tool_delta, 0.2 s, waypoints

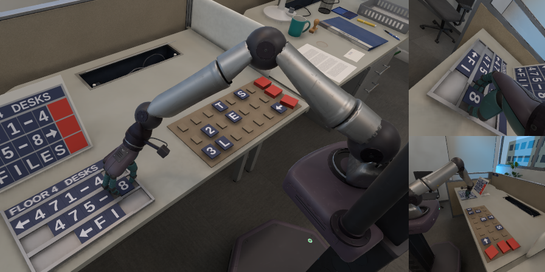R -167 774 516, 0 100 0, -73 0 -69, 40, tips 15 19 124, 24 74 125, 6 74 125, -10 43 56, -22 42 51. Base. Camera 794, 7 72 69, 99 -10 0

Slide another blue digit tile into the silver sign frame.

R500501499500500500506t500496500i500504500m500504500r500500500l500500500 B500500500
